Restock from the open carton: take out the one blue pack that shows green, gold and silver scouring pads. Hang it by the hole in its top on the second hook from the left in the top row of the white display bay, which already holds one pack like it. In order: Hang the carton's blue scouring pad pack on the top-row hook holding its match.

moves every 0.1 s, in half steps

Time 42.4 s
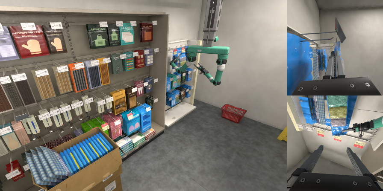C526 R713655853462464585408500460080e759698747 L664632923570457557563500423001e650681840

hold
hold
hold
hold
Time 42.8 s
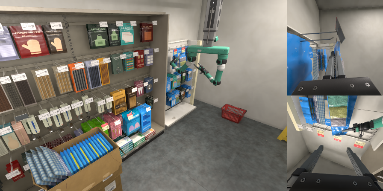C526 R713655853462464585408500460080e759698747 L664632923570457557563500423001e650681840

hold
hold
hold
hold
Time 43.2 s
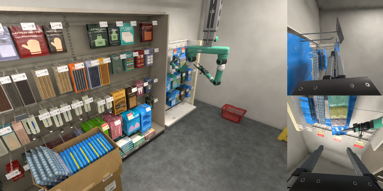C526 R713655853462464585408500460080e759698747 L664632923570457557563500423001e650681840

hold
hold
hold
hold
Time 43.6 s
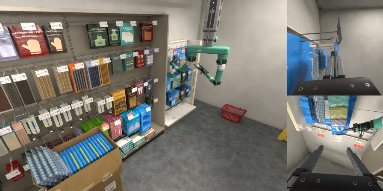C526 R713655853462464585408500460080e759698747 L664632923570457557563500423001e650681840

hold
hold
hold
hold
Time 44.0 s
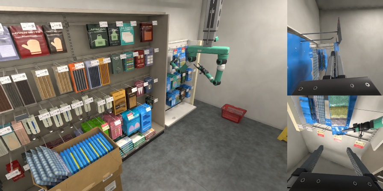C526 R713655853462464585408500460080e759698747 L664632923570457557563500423001e650681840

hold
hold
hold
hold
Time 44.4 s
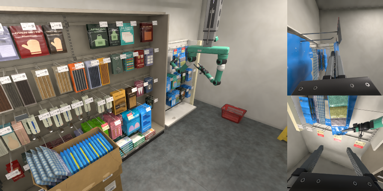C526 R713655853462464585408500460080e759698747 L664632923570457557563500423001e650681840

hold
hold
hold
hold
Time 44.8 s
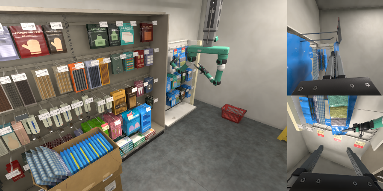C526 R713655853462464585408500460080e759698747 L664632923570457557563500423001e650681840

hold
hold
hold
hold
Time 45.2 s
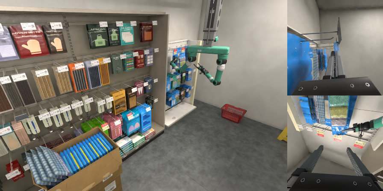C526 R713655853462464585408500460080e759698747 L664632923570457557563500423001e650681840

hold
hold
hold
hold
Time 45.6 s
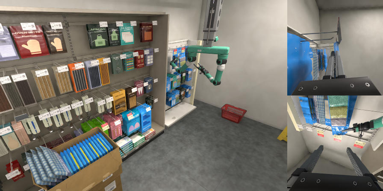C526 R713655853462464585408500460080e759698747 L664632923570457557563500423001e650681840

hold
hold
hold
hold
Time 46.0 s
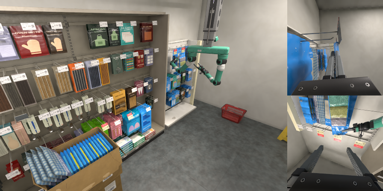C526 R713655853462464585408500460080e759698747 L664632923570457557563500423001e650681840

hold
hold
hold
hold
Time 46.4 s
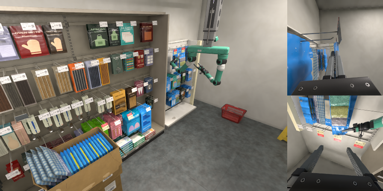C526 R713655853462464585408500460080e759698747 L664632923570457557563500423001e650681840

hold
hold
hold
hold
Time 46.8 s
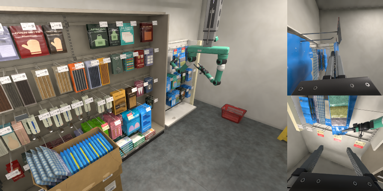C526 R713655853462464585408500460080e759698747 L664632923570457557563500423001e650681840

hold
hold
hold
hold
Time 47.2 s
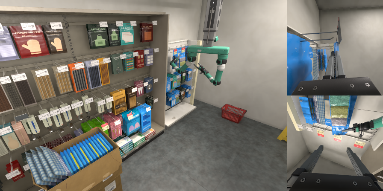C526 R713655853462464585408500460080e759698747 L664632923570457557563500423001e650681840

hold
hold
hold
hold
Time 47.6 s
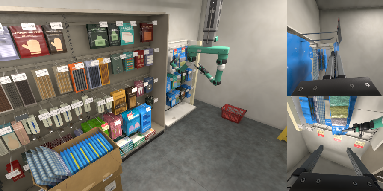C526 R713655853462464585408500460080e759698747 L664632923570457557563500423001e650681840

hold
hold
hold
hold
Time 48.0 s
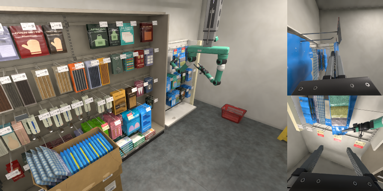C526 R713655853462464585408500460080e759698747 L664632923570457557563500423001e650681840

hold
hold
hold
hold
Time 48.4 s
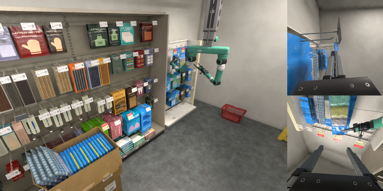C526 R713655853462464585408500460080e759698747 L664632923570457557563500423001e650681840

hold
hold
hold
hold
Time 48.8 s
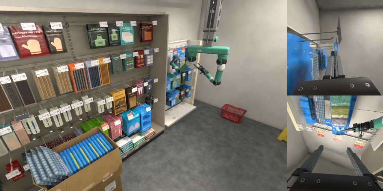C526 R713655853462464585408500460080e759698747 L664632923570457557563500423001e650681840

hold
hold
hold
hold
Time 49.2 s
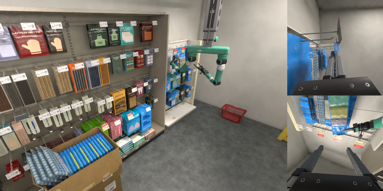C526 R713655853462464585408500460080e759698747 L664632923570457557563500423001e650681840

hold
hold
hold
hold
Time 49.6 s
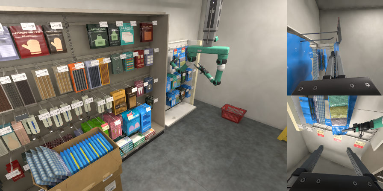C526 R713655853462464585408500460080e759698747 L664632923570457557563500423001e650681840

hold
hold
hold
hold
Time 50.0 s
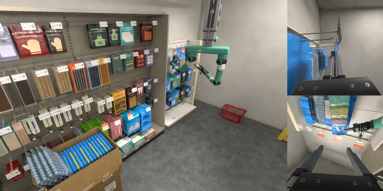C526 R713655853462464585408500460080e759698747 L664632923570457557563500423001e650681840

hold
hold
hold
hold
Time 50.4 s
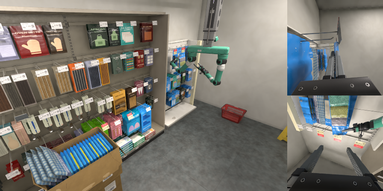C526 R713655853462464585408500460080e759698747 L664632923570457557563500423001e650681840

hold
hold
hold
hold
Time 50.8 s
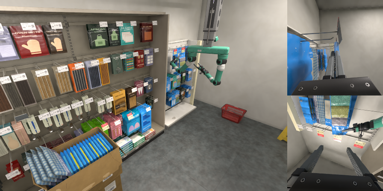C526 R713655853462464585408500460080e759698747 L664632923570457557563500423001e650681840

hold
hold
hold
hold
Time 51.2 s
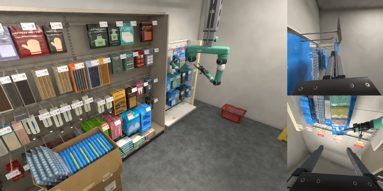C526 R713655853462464585408500460080e759698747 L664632923570457557563500423001e650681840

hold
hold
hold
hold
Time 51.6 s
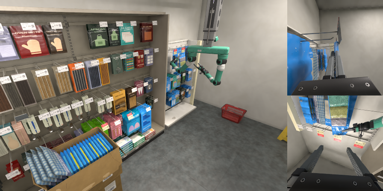C526 R713655853462464585408500460080e759698747 L664632923570457557563500423001e650681840

hold
L500498500
L507492502
L513486502502502499500
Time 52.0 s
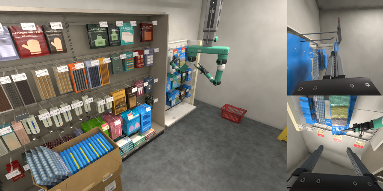C526 R713655853462464585408500460080e759698747 L664631923570457557563500423001e650681840

L514480501
L511476498
L507472496
L505470496
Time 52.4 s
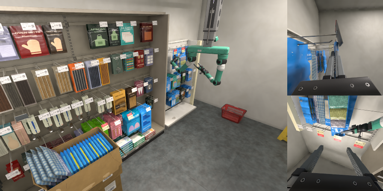C526 R713655853462464585408500460080e759698747 L666627923570456556563500422001e650680841

L503468497
L500468500
L495472504
L491478511
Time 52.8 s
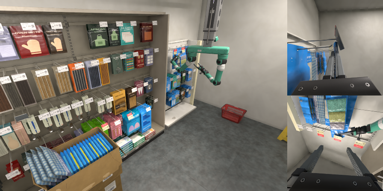C526 R713655853462464585408500460080e759698747 L666623923570456556563500422001e650679843

L486486515
L485492516
L485498516
L485500516
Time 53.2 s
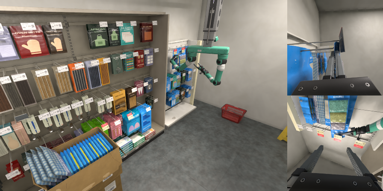C526 R713655853462464585408500460080e759698747 L664621925570456556562500422001e648677845

L485506516
L485508519
L483510520500498500500
L481512521
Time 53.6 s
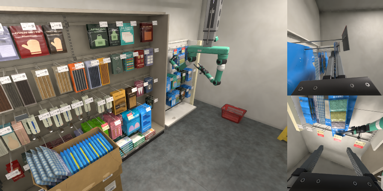C526 R713655853462464585408500460080e759698747 L661623928570456556563500422001e647674846

L481508521
L481506521
L483502520
L483502517
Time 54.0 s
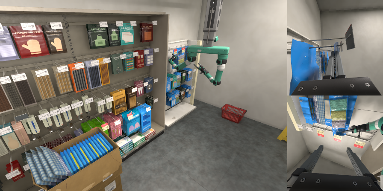C526 R713655853462464585408500460080e759698747 L658624931570456557563500422001e645672848

L489500512
hold
hold
hold
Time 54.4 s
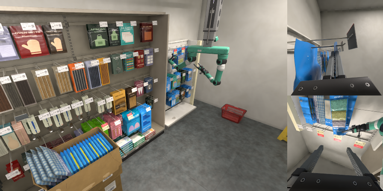C526 R713655853462464585408500460080e759698747 L657624932570456557563500422001e644670849

hold
hold
hold
hold
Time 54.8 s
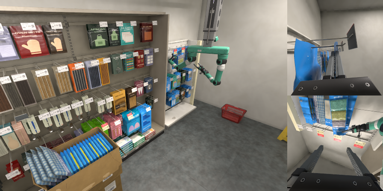C526 R713655853462464585408500460080e759698747 L657624932570456557563500422001e644670849

hold
hold
hold
hold
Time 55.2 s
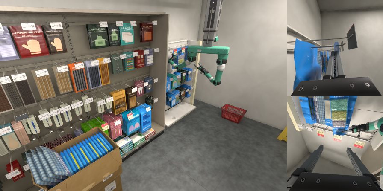C526 R713655853462464585408500460080e759698747 L657624932570456557563500422001e644670849

hold
hold
L500500500500500500540
L499502498500500500540
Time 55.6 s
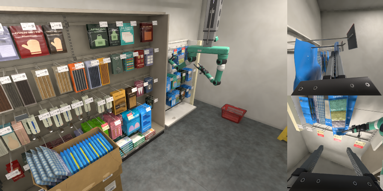C526 R713655853462464585408500460080e759698747 L657624932570456557563500422003e644670849

L496502498500500500540
L496504498500500500540
L495504497500500500535
L493506495
